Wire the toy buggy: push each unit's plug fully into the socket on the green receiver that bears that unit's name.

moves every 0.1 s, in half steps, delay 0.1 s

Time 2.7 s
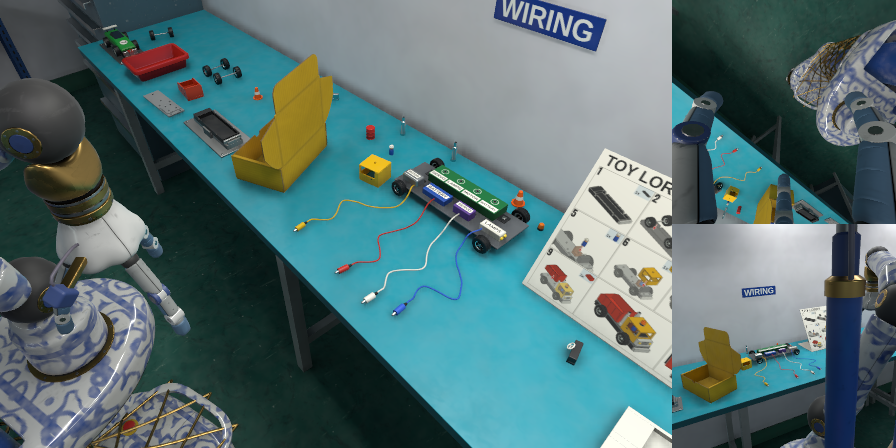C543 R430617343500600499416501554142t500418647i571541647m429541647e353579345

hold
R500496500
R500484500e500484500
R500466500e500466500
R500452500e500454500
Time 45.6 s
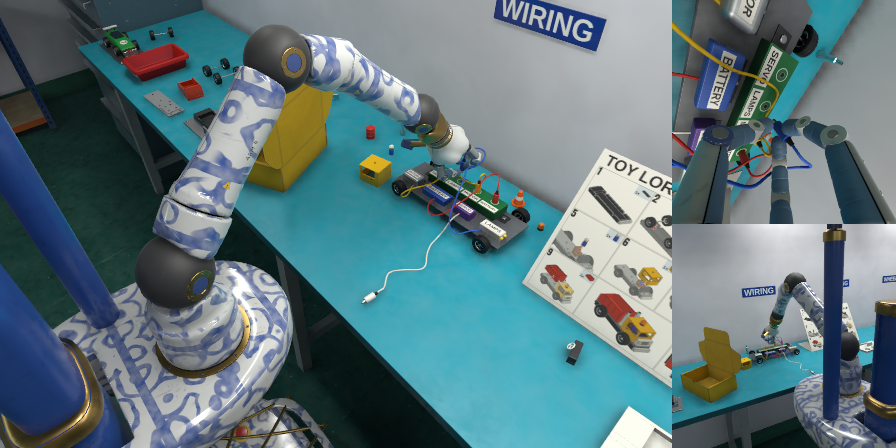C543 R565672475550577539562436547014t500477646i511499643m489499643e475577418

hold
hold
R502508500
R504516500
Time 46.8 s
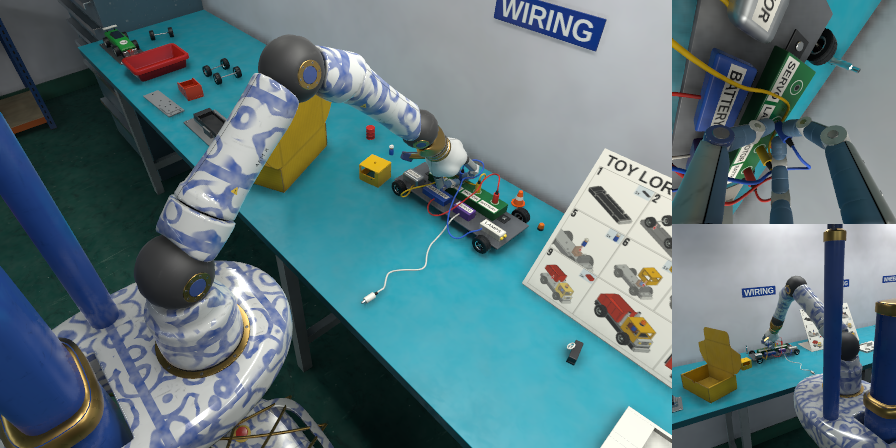C543 R565678475550577539561436547013t500480645i511500643m489500643e479580417

Rt500496502
hold
Rt500500502i504507503m496507503
R502506502i509510505m490510505
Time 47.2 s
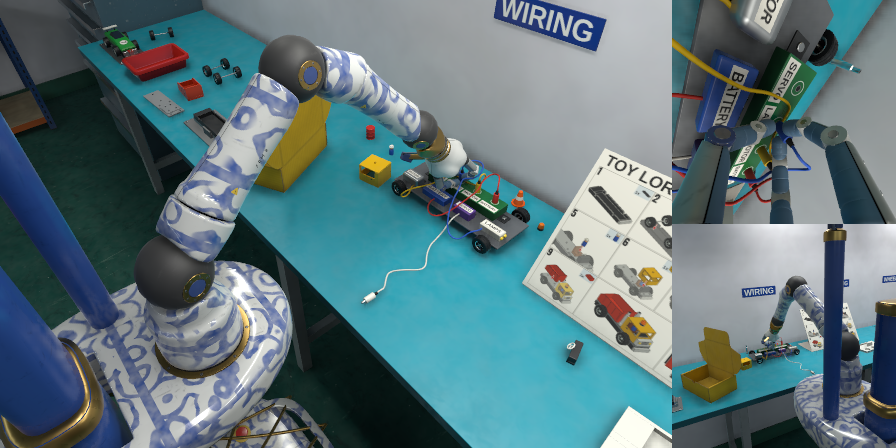C543 R565678475550577539561436547012t500480645i511501643m489500643e479580417

R502502502t500499502i509511504m490511505
R504496502t500496502i506507502m494508503
R502494502498500502500i500501500m500502500
R504496502491500511500t500496501m503499499
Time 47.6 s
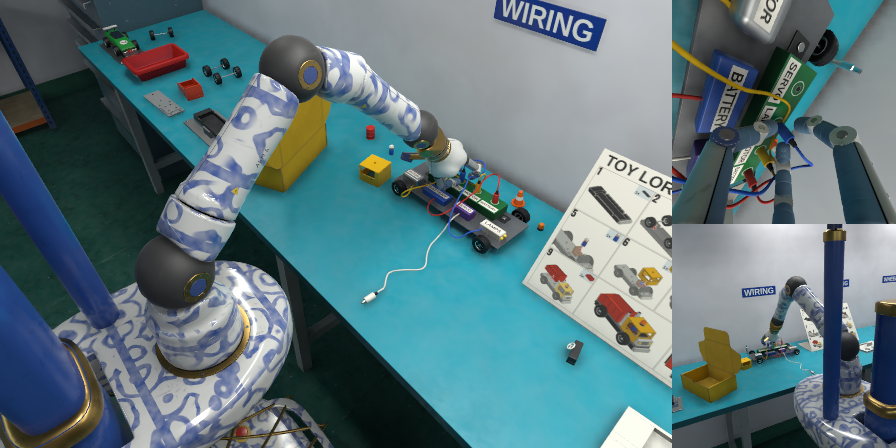C543 R565678476550577539562437547027t500482647i520512648m480512648e478580418

R505496506484500520500i498498499
R505494506480500524500i498499499
R504494504479498526500t500499500
R504496504477498527500t500501500
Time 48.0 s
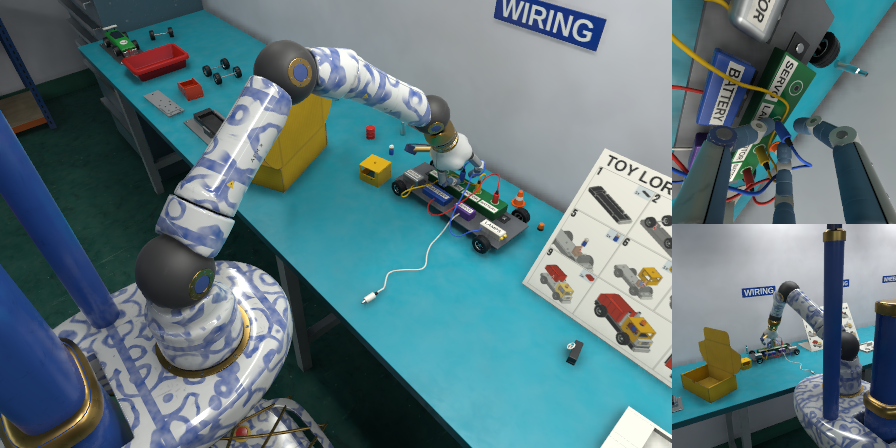C543 R566678476540586532568449552026t500479647i518511647m482511647e475585425

R504498504478500524500t500501499
R502500502486500516500t500501499
R500500500495500507500
hold
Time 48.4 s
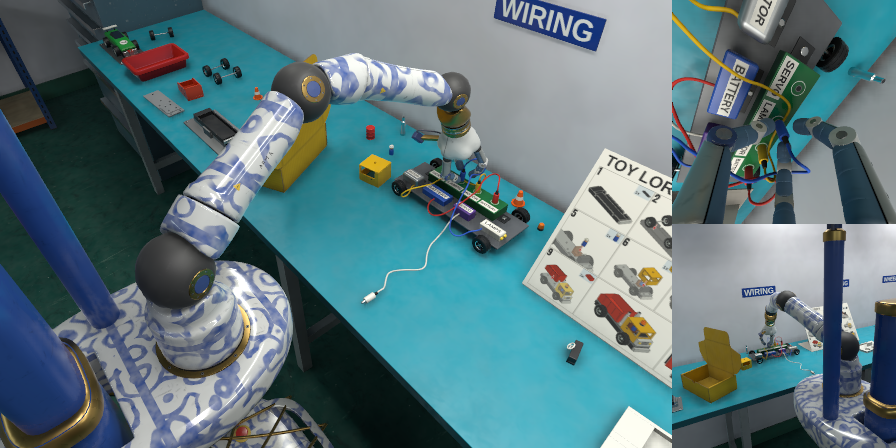C543 R566677477525595519575469558025t500480647i517510646m483510647e480596428

R500498500
hold
hold
hold
Rt500504500i496497500m505497500
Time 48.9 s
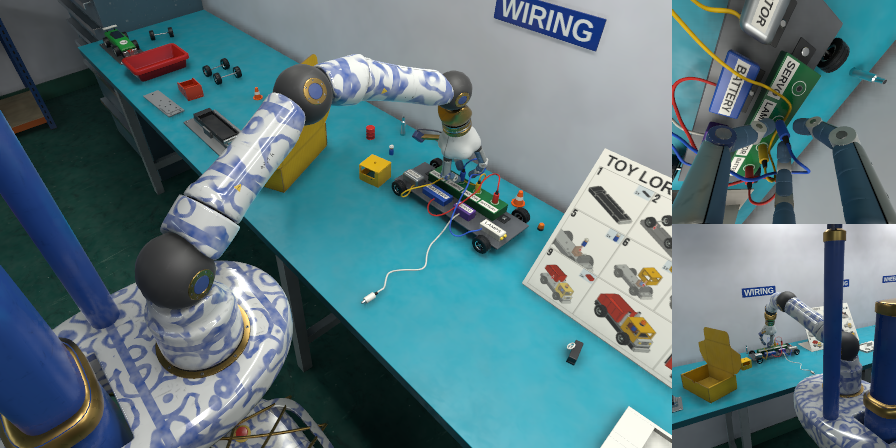C543 R566677476524595519575469558024t500480646i517510646m483510647e481596428

hold
Rt500504500i496497500m505497499
Rt500504500i496497500m505497499
Rt500504500i496498500m505497500
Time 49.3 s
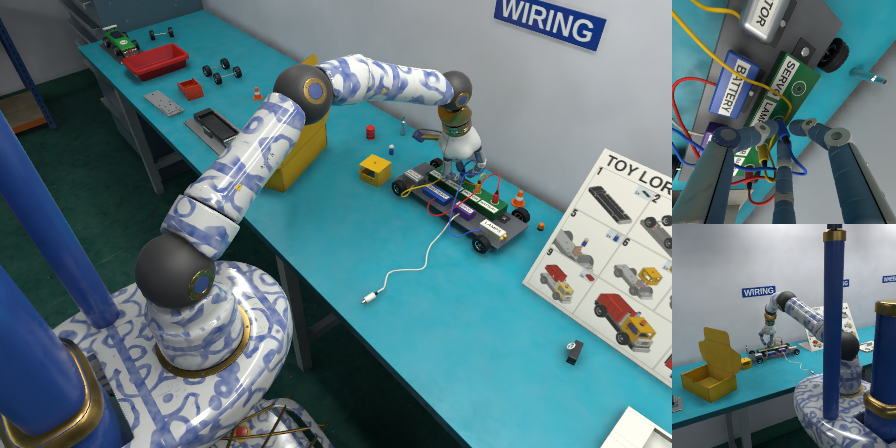C543 R566677476524595519575469558013t500485646i513507647m488507647e481596428

Rt500502500i496498500m499500500
Ri498499499m502499499
Rt500514493i483490489m517490489
Rt500523486i472484478m529483478
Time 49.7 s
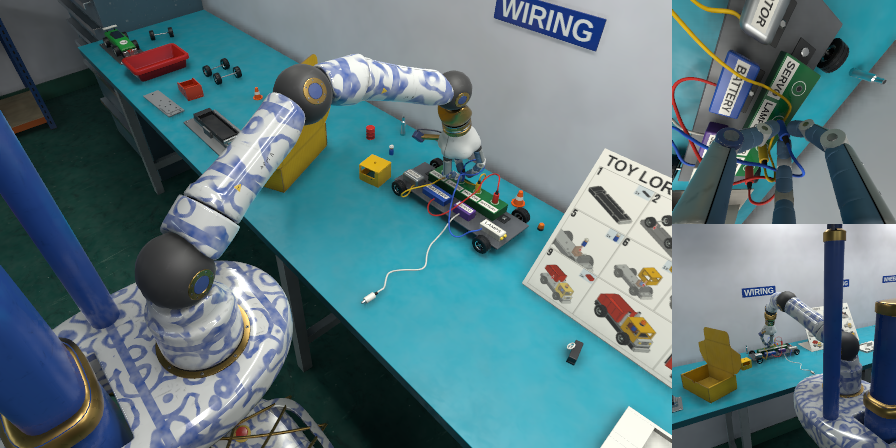C543 R566677476524595519575469558011t500486647i511506647m488507647e481596428

Rt500524485i472484477m529483477
Rt500523486
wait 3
Rt500525484i469483474m531482474
Rt500528481i467481469m534480469
Rt500531478i464480465m536479464
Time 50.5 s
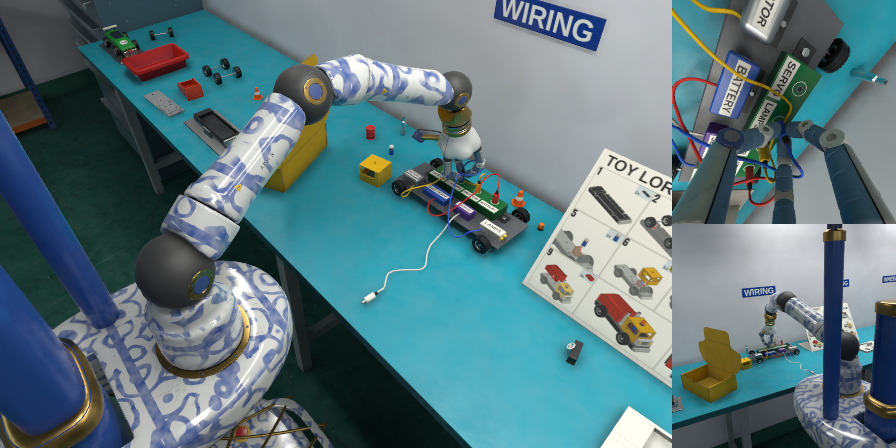C543 R566678476524595519575469559007t500488646i510505646m491506646e481596428

hold
Rm536479465
R498498500t500530479
R498500500
R498506500e495504507
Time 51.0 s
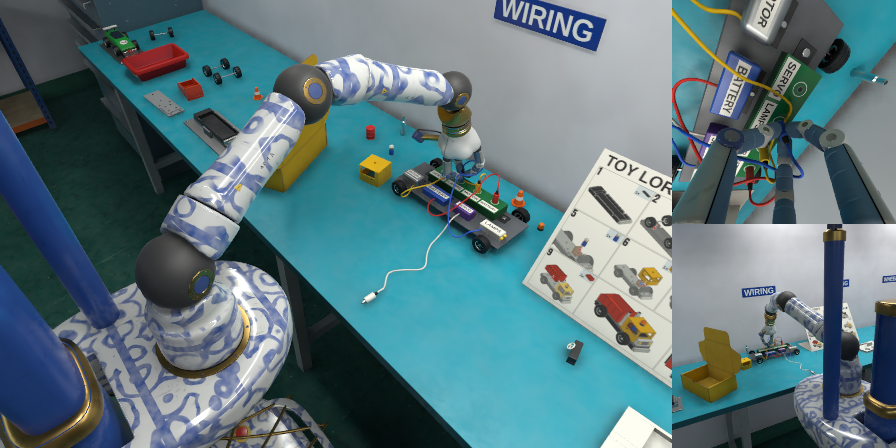C543 R566678476524595519575469559006t500488645i509505646m491506646e481596428

R498512500t500525484i469482473m531481473
R498520500t500523486i471483476m528482476
R498526498t500526483i468482472m531480472
R498528498t500528480i465480467m534479467
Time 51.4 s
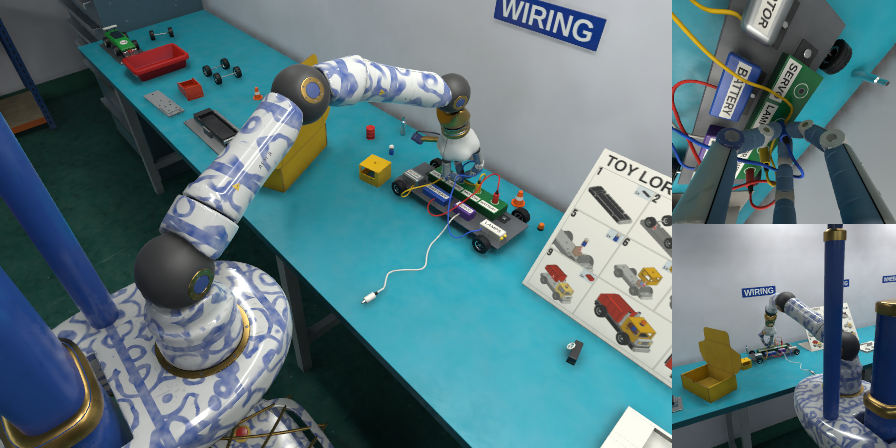C543 R565679476525595519575468558006t500489645i509506646m491507646e480596429

R498528500t500529479i464479465m535478465
hold
Rt500528480
R500524500
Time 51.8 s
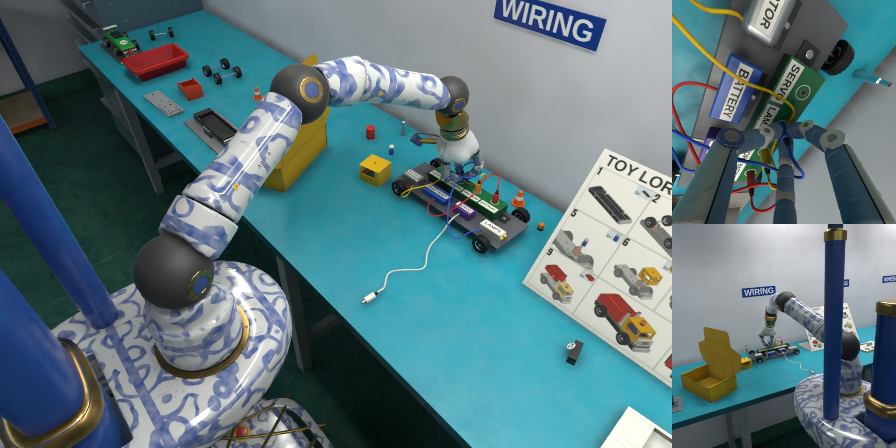C543 R565679476525595520575468558006t500490644i509506645m492508645e480596429

hold
R500522500t500525483i468480470m532479470
R500516500t500511493i482489486m517487486
R500510500t500494500i503500498m497499498
R500506500t500488502i510505501m489504501
R500502500t500487503i512506502m488504502
R500494500t500492502m489504502
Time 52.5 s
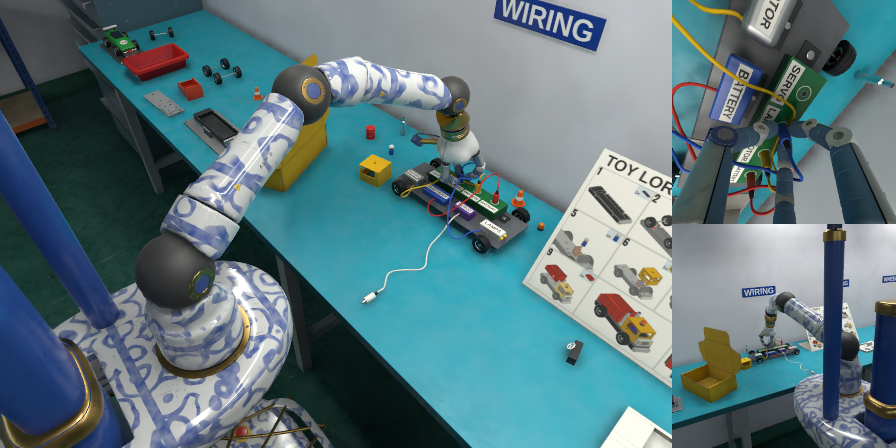C543 R565680476524595519575469558019t500483645i515509645m485509645e480597429

R498482496t500493502i504502501m496502501
R491462491i500500501m500501500
R482446478498500502500t500500501m501500500
R470440459495500507500t500502500i499499500
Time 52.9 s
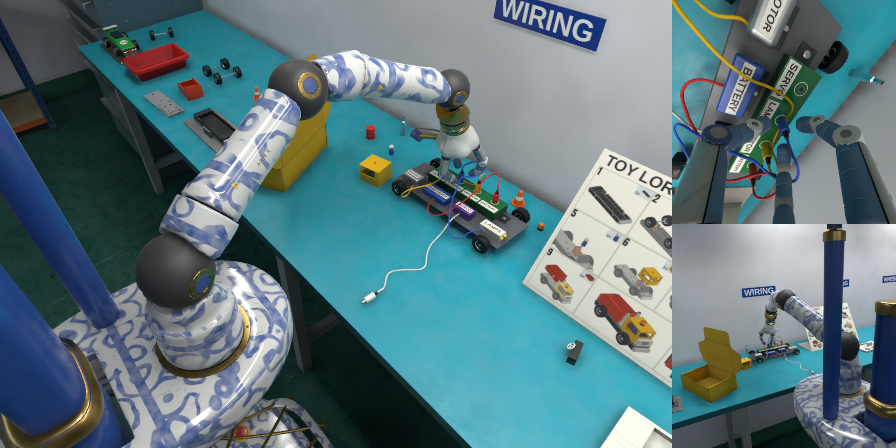C543 R563673474524595519575469559033t500475647i521512647m480512646e477591428

R464448447489500515500
R460460442482500524500
R459476438475500531500
R457488432473500533500
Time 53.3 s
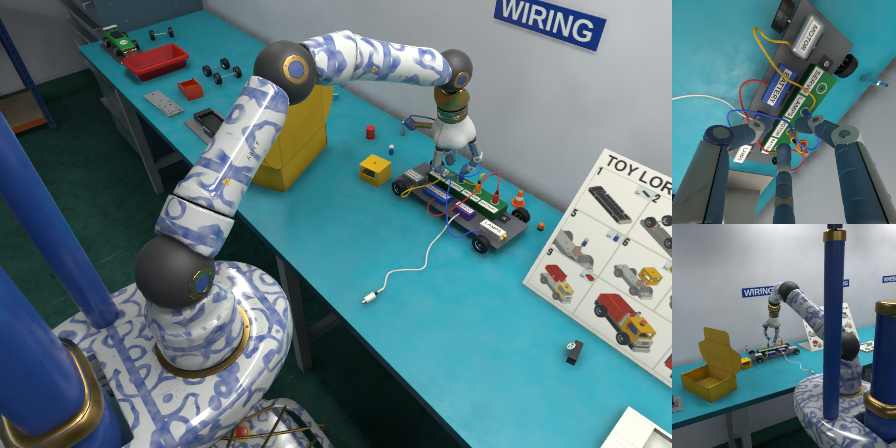C543 R556665464513599511578483561031t500477647i520511647m480512646e475585425

R454496426473500533500e512508499
R452504425473500533500
R450512425473500533500
R450518421473500533500
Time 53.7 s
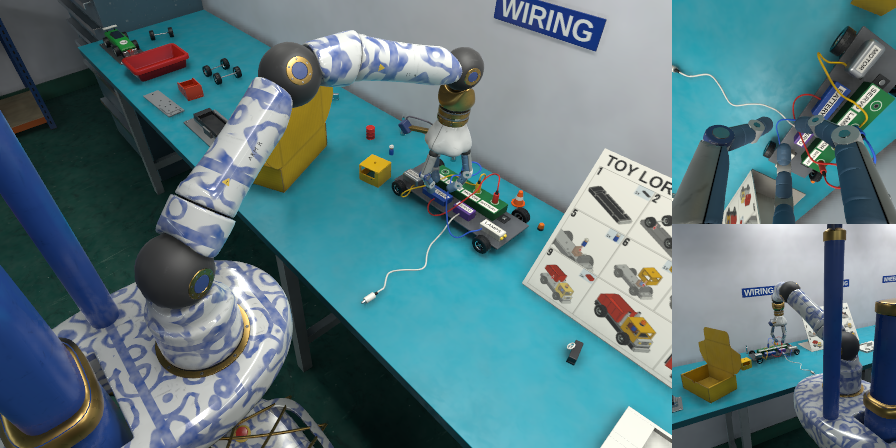C543 R546664449490599493578512561031t500477647i520511647m480512646e477585424

R447522419473500533500
R447528419473500533500
R450532421473500533500
R450536425473500533500
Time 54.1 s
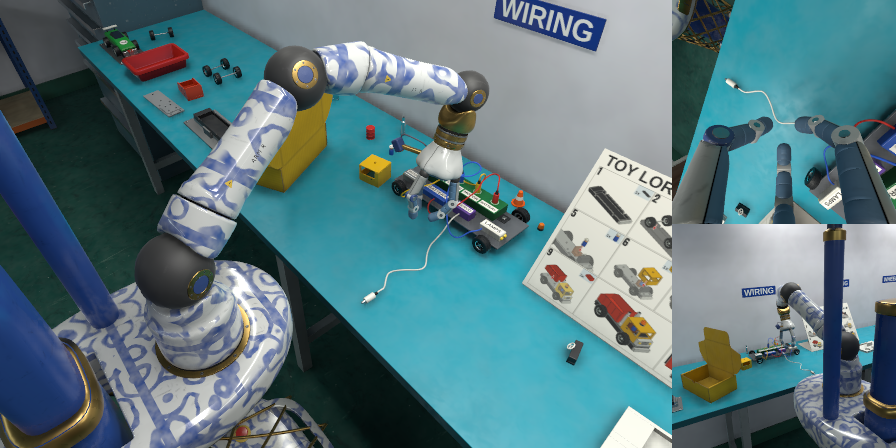C543 R534669432469592476573540556031t500477647i520511647m480512646e479586423

R453538430475500533500e520540514
R455542434475500533500
R460544440475500531500
R462546446475500529500
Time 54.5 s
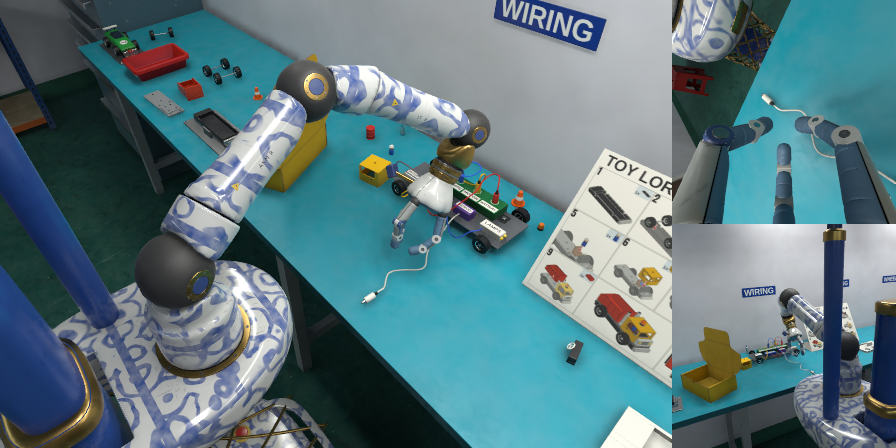C543 R524677417449577461561564547031t500477647i520511647m480512646e483593425

R467546455480500522500
R472544467489500513500
R480532478
hold
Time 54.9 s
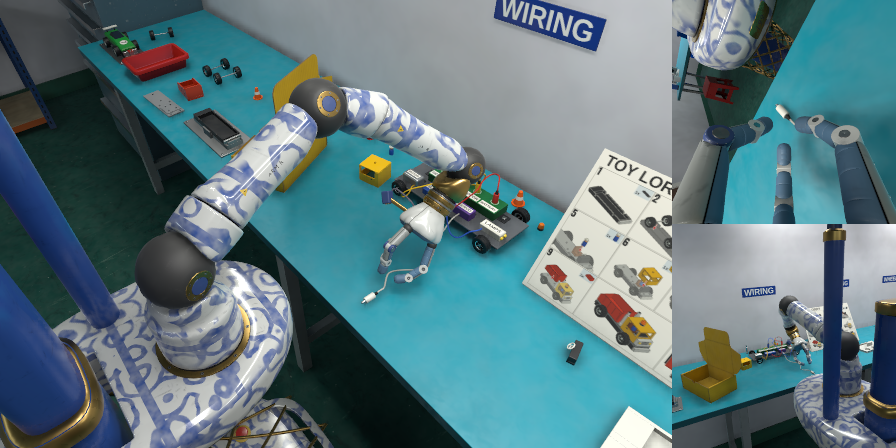C543 R517685409439564454551577539031t500477647i520511647m480512646e486601427

R498502498
hold
hold
R487508489496500504500
R471518477493500511500
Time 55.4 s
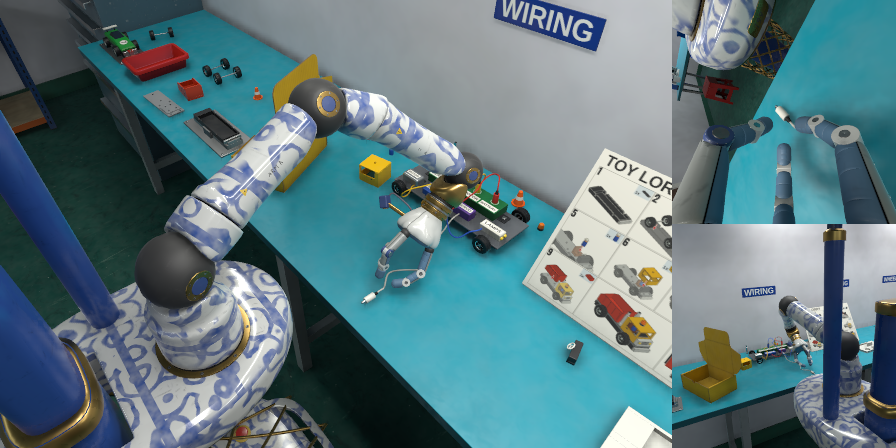C543 R516686408439564453551577539031t500477647i520511647m480512646e486602427

R465526473491498511500
R469528475493498507500
R478526482
R487522489
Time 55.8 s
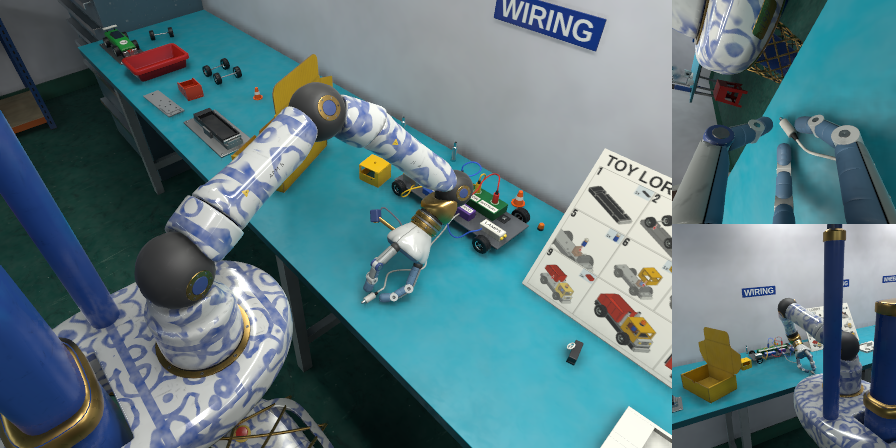C543 R509692402436558450545582535030t500477647i520511647m480511646e486605429

R496514496500500500500
Ri500503501
Ri501505502m499505502
Ri501506502m499506503
Ri489498501m512498501
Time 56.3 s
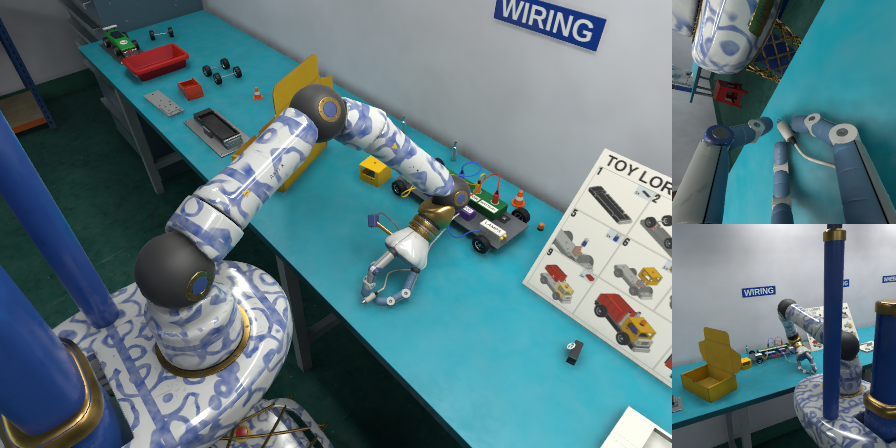C543 R509693402436558450545582536027t500477647i519506645m481506645e486605429

Ri481494493m523492487
Ri483495494m521493487
Ri489500496m514496490
Ri488502496m512500494
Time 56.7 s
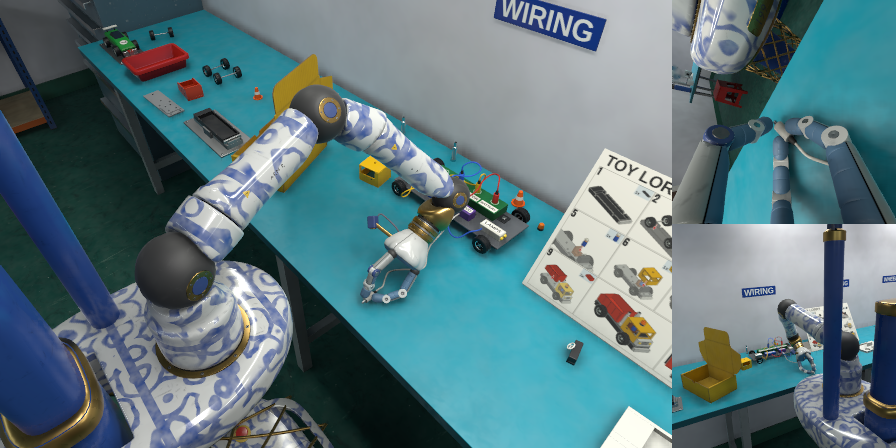C543 R508694402436558450545582535015t500477647i514502645m490501641e486605429

R500500500i487501496m511501495
hold
Ri488501496
hold
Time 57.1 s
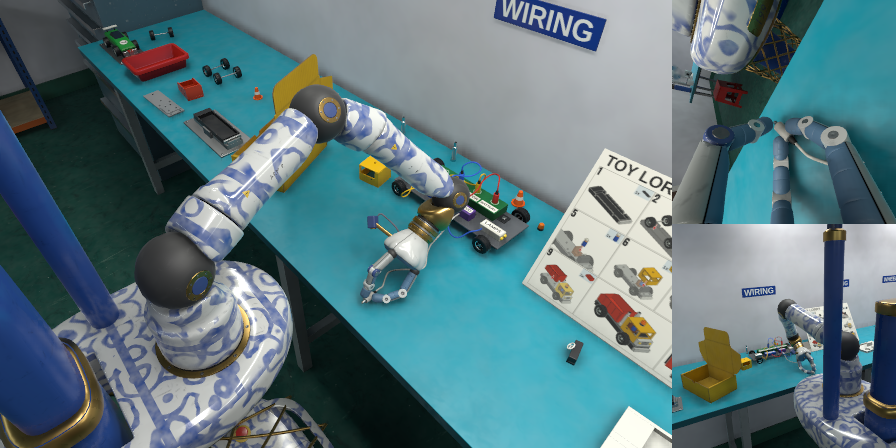C543 R508694402436558450545582536015t500477647i513503646m490501642e486605429

hold
Ri481494488m520493485
hold
hold
Ri481498490m520497487
